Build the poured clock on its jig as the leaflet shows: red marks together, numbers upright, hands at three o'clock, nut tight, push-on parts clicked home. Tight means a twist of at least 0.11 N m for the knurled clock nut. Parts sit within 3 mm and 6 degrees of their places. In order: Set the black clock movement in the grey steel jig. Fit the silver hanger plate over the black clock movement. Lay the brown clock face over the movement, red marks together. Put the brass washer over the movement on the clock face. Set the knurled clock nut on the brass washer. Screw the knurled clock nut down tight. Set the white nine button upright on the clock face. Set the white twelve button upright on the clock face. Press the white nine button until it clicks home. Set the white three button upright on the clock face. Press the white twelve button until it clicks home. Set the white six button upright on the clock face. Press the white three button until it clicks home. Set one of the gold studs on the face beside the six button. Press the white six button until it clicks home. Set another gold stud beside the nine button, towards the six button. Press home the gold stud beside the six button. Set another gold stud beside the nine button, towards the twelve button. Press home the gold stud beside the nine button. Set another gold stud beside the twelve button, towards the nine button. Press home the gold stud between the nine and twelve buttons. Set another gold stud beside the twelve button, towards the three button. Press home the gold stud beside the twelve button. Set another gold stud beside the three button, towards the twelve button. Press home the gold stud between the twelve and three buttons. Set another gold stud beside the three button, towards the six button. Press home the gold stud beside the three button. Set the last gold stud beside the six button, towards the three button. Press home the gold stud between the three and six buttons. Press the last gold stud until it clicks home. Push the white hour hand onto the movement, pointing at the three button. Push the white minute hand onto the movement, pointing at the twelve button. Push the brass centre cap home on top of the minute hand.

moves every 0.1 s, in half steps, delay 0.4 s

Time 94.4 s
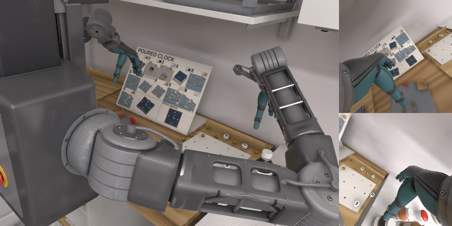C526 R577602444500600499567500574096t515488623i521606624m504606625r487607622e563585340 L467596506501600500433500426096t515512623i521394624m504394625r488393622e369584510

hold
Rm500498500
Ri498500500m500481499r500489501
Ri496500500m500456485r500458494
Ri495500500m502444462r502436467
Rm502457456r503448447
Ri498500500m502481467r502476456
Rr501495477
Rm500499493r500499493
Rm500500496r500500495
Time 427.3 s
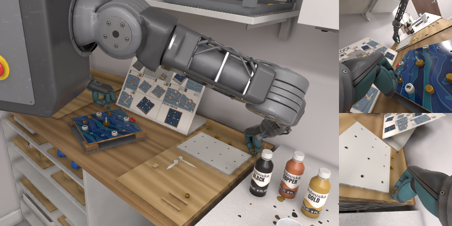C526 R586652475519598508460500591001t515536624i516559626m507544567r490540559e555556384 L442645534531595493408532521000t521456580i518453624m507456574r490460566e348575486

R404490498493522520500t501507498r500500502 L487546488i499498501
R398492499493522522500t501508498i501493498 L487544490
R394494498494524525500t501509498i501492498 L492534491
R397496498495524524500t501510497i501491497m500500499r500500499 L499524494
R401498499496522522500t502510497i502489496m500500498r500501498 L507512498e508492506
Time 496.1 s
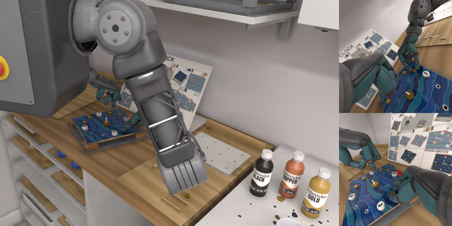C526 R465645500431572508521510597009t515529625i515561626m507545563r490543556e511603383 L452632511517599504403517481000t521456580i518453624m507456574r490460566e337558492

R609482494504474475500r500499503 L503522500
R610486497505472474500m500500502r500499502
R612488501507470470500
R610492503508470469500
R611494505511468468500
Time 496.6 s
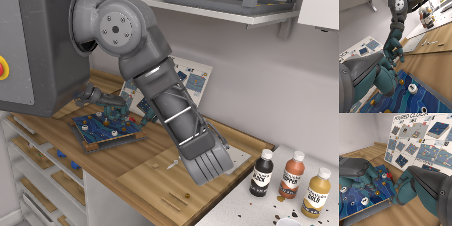C526 R483640498441581500509506599013t515527625i515567626m507544572r490541564e526595385 L462642500532595507407533482000t521456580i518453624m507456574r490460566e339576483

R608496509514464468500
R606498515518462466500
R601502518521462466500
R592506524524462468500
R584510531526462469500
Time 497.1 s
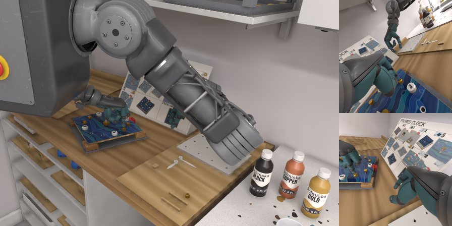C526 R513637498465593493484501599013t515527625i515567626m507543574r490540566e539584388 L462643500532594507407533482000t521456580i518453624m507456574r490460566e339576483

R571514538527462470500
R560516540529462472500
R544520538527466478500
R532522534523472482500
R520522527517480488500
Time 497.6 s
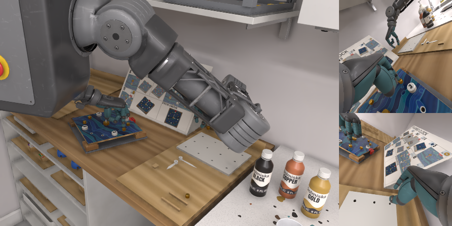C526 R539638503493600505451492587013t515527625i515567626m507543574r490540566e542580394 L462643500532594507407533482000t521456580i518453624m507456574r490460566e339576483

R511520516512488491500
R504514505
hold
hold
hold
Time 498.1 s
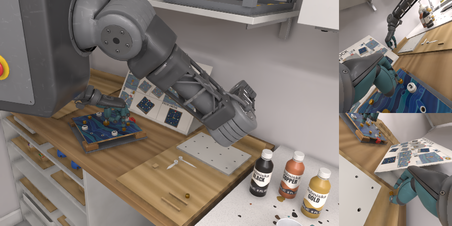C526 R551643513507596526428487568013t515527625i515567626m507543574r490540566e539583404 L462643500532594507407533482000t521456580i518453624m507456574r490460566e339576483

R500500500
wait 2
R498504506 L500504500
R493508512 L498508499
R490512517
R490516517
R492518517
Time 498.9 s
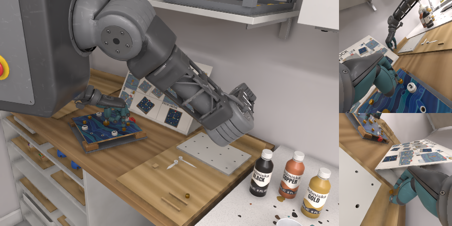C526 R551645514508596528426487566013t515527625i515567626m507543574r490540566e538584405 L462643500532594507407533482000t521456580i518453624m507456574r490460566e339576483

R498518513
R500516510
R501512506
R500508503
hold
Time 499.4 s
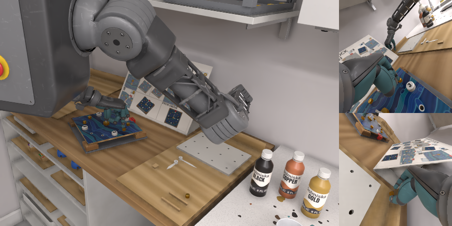C526 R549648518508596528426487566013t515527625i515567626m507543574r490540566e535585409 L462644500532594507407533482000t521456580i518453624m507456574r490460566e339577483

hold
hold
hold
hold
hold
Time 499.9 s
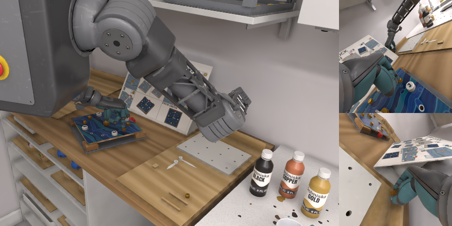C526 R549651519508596528426487566013t515527625i515567626m507543574r490540566e534585412 L462644500532594507407533482000t521456580i518453624m507456574r490460566e339577483

R500502500t500505500i500494500
R500504500
R500504500t499505500i500493500
Rt500505500i501493500
Rt500505500i501494500
Rt500501500
Rt501505498i501494497r500500499
Rt501508497i501491496m500500497r500500497
Rt501509497
